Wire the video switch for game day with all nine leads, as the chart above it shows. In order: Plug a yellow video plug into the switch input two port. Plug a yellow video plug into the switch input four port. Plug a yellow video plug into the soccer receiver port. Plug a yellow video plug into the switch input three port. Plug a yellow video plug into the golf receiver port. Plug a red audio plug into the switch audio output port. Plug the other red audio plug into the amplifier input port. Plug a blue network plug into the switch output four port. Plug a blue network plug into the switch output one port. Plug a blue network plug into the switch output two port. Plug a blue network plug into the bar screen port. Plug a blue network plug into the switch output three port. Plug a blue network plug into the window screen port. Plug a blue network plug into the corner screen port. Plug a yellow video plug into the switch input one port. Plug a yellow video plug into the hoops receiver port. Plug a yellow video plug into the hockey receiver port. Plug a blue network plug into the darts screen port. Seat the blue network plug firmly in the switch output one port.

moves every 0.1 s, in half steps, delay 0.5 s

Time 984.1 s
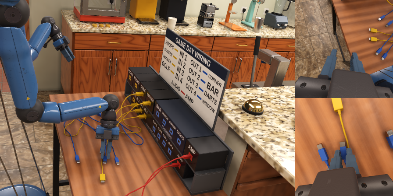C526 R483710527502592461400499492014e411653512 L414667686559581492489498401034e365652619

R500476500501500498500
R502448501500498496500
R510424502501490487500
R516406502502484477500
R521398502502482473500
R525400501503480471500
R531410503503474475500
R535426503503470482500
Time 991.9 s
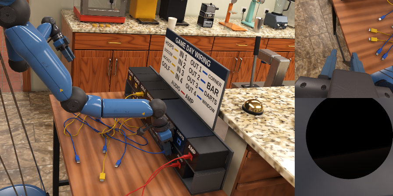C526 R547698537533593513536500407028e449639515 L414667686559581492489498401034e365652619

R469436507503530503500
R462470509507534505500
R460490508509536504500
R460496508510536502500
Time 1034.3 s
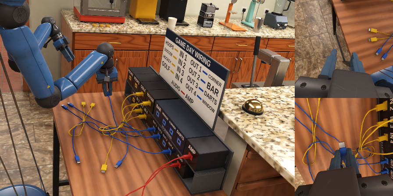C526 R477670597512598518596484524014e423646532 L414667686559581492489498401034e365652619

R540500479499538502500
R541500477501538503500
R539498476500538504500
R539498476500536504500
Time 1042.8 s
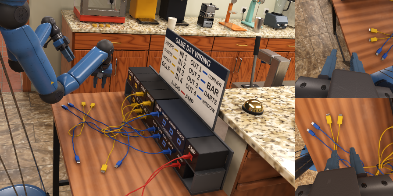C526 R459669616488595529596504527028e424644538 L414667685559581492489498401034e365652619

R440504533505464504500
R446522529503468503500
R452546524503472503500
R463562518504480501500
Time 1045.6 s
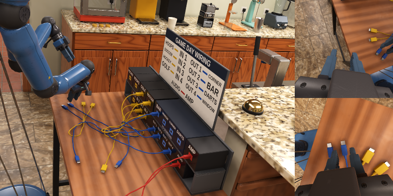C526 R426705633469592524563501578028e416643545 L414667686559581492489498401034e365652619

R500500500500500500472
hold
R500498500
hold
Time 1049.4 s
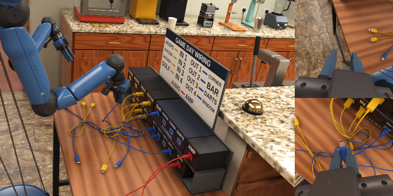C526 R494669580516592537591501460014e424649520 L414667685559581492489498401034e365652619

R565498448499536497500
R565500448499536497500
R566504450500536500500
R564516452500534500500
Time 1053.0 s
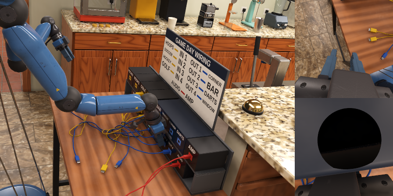C526 R542700551536592514536500407014e445640519 L413667685559580492489498401034e365652619

hold
hold
hold
hold
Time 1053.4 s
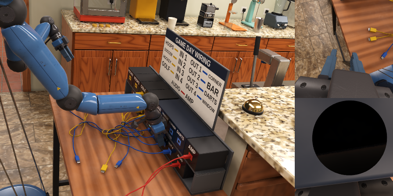C526 R542700551534593514536500407014e446640520 L413667685559580492489498401034e365652619

R505506504
R503506503501500498514
R501506503
hold
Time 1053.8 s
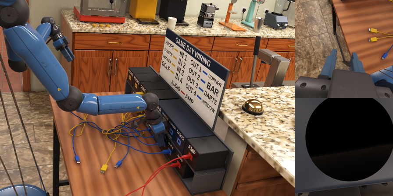C526 R542700551534593514536500407014e446640520 L414667685559580492489498401034e365652619

hold
hold
R502502501
R498496499
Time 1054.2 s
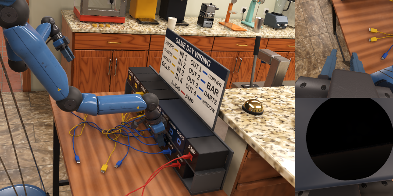C526 R542700551535593514536500407014e445641519 L414667685559581492489498401034e365652619

R489476496
R480454490499502502500
R479428488499510502500
R479410488499520502500
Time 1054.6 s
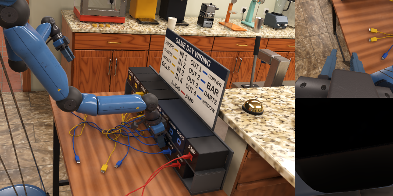C526 R542701552535593514536500407028e445641520 L414667686559581492489498401034e365652619

R481402488499528504500
R483408489499532504500
R482432487500536504500
R480460486502538505500
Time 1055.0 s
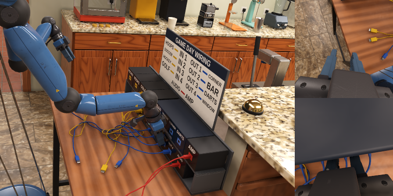C526 R539694550535593513534500406028e442642519 L414667685559581492489498401034e365652619

R479480488504536506500
R479494488505536504500
R478498485505536504500
R478500485507536505500
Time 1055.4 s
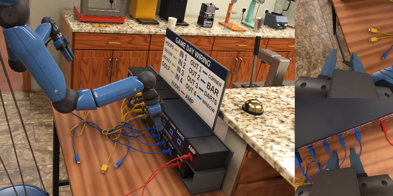C526 R535674547535593505513500401028e442642520 L414667686559581492489498401034e365652619

R478500485507536503500
R478500485506536502500
R477498487506536502500
R479498488508536501500
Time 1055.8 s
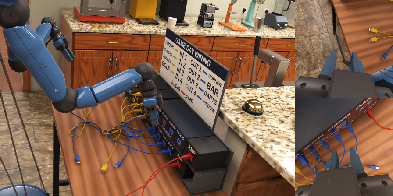C526 R530670544532595498481504402028e441643520 L414667685559581492489498401034e365652619

R479500488508536501500
R478500485506536500500
R478498485506534500500
R477498487507534498500
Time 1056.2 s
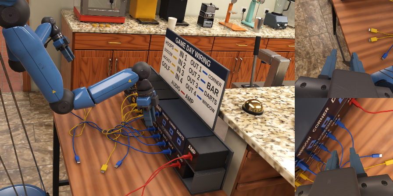C526 R525670541529595495458508410028e438644519 L414667685559581492489498401034e365652619

R477498487507536498500
R478500485507536498500
R478500485508536497500
R477500487506536496500
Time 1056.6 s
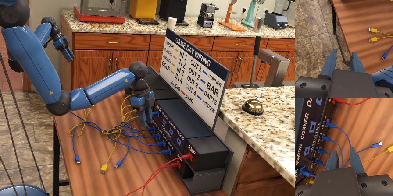C526 R520670538527596492435513425028e435646518 L414667685559581492489498401034e365652619

R479498488506536496500
R478498485506536496500
R478498485506536496500
R477500487506534496500
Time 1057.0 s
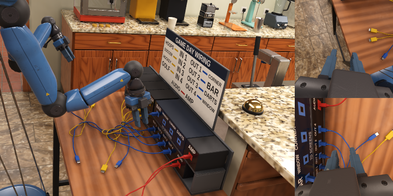C526 R515669535527596491417518447028e431648516 L414667685559581492489498401034e365652619

R477506487503534497500
R478514485503536499500
R478536485500534506500
R479556488499532515500
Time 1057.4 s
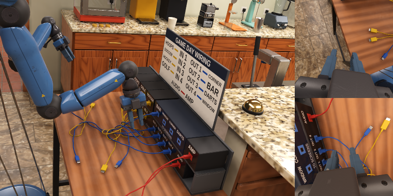C526 R510669532527595487406523476028e427649515 L414667685559581492489498401034e365652619

R480566490498526521500
R484570492498522523500
R486572492498520523500
R486568492500518522500
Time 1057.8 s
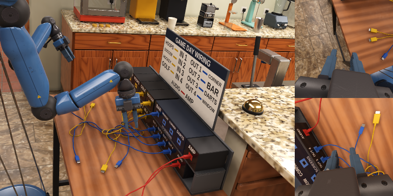C526 R505672529524596483403525500028e424650514 L414667685559581492489498401034e365652619

R490554494502514518500
R493538497502510511500
R494520498500504506500
hold
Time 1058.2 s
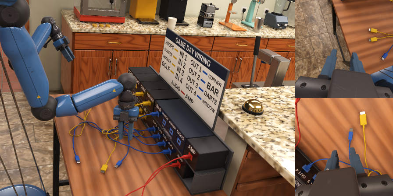C526 R501687527505598478402509519028e426649514 L414667685559581492489498401034e365652619

hold
hold
hold
R498500499
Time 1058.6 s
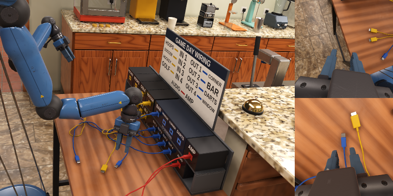C526 R499698526491597479404497529028e429649514 L415667685559581492489498401034e365652619

hold
R499500497
hold
hold
hold
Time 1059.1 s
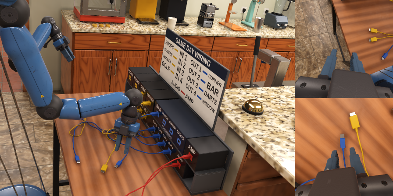C526 R499698526491597479404497528028e428649514 L414667685559581492489498401034e365652619

R498514495503508499500
R498530489503514497500
R497542486501516496500
R498548489500514496500
R498544493501508496500
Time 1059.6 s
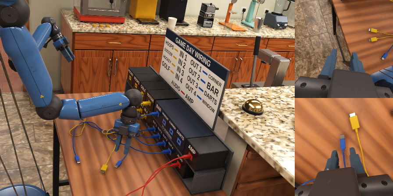C526 R499698525491597479404497528028e428649514 L414667685559581492489498401034e365652619

R501532498501502498500
R500516500
hold
hold
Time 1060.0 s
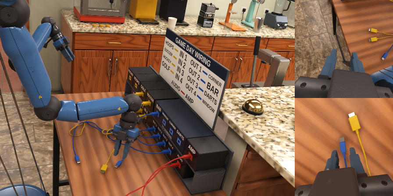C526 R498707523491598481408499539028e427649513 L414667685559581492489498401034e365652619

R500500500500500500472
R500500500
hold
hold
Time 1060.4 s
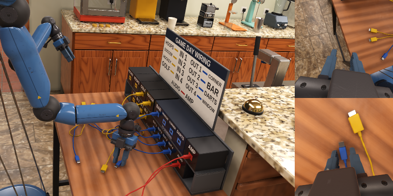C526 R498711523491598481408499540028e426649513 L414667685559581492489498401034e365652619

hold
hold
hold
hold
R500474500501498498500
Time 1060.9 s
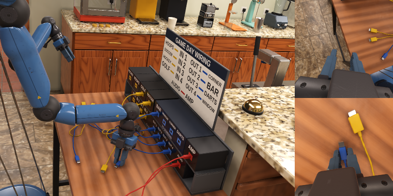C526 R498711523491598481408500540014e426649513 L414667685559581492489498401034e365652619

R502446501500496496500
R506426507498488489500
R509414510496478481500
R512408513498472478500
R514410514500470478500
R514416514500470478500
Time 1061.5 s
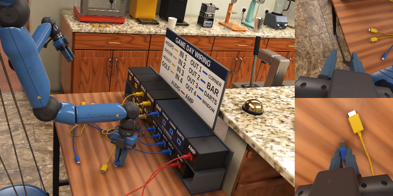C526 R499707523493598482408501539014e425650512 L415667685559581492489498401034e365652619

R515422512502470479500
R516434515501466485500
R517450517502464490500
R517468517501464496500
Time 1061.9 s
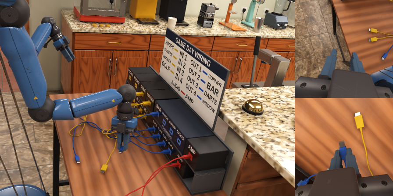C526 R501689525510598481404515522014e421651512 L414667685559581492489498401034e365652619

R517484517499464502500
R518494520497464503500
R518498520497462503500
R516500519498462506500
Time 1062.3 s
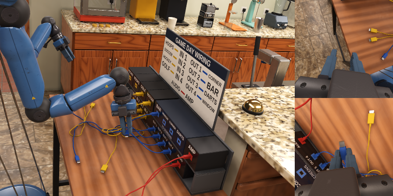C526 R504672528528595486404528498014e420651512 L414667685559581492489498401034e365652619

R515500517498464506500
R515500517496464505500
R516500519496462505500
R516498519495462502500
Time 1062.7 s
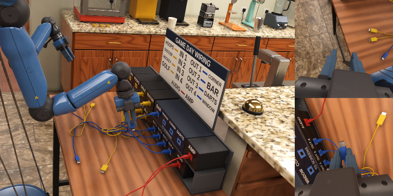C526 R508669533530595493408527471014e424650514 L414667685559581492489498401034e365652619

R515500517495464502500
R517498517495464502500
R517498517495464502500
R516500519495464502500
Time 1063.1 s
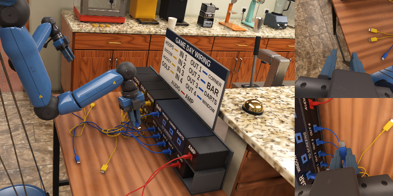C526 R512670537527596499419522445014e429648515 L414667685559581492489498401034e365652619

R516500519495462502500
R516498519493462502500
R514498518494464500500
R514498518494464500500
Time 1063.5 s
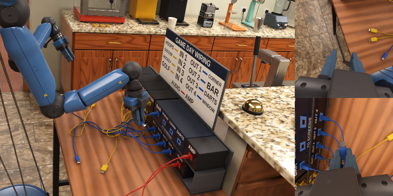C526 R515669541525597502438518423014e433647517 L414667685559581492489498401034e365652619

R515500517494462500500
R515500517494462500500
R517498517494464500500
R517498517494464498500
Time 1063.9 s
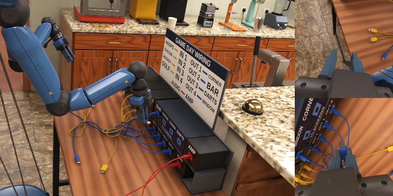C526 R519669545522597504462513408014e438645519 L414667685559581492489498401034e365652619

R516498519494464498500
R516500519494464498500
R517502517494464498500
R523516519495466496500
